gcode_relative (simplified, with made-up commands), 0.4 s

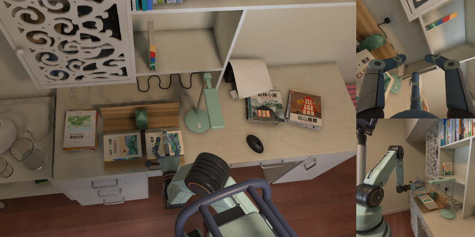R 467 154 267, 97 -24 -1, -20 -79 58, 46, tips 0 -31 147, 26 16 147, -27 15 147. Base. Camera 33 375 1457, 38 -23 -90, -37 -92 8

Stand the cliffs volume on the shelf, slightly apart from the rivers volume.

G91 G1 X-62.6 Y16.4 Z-61.2 A-11.2 B2.6 C-0.3 S45.8
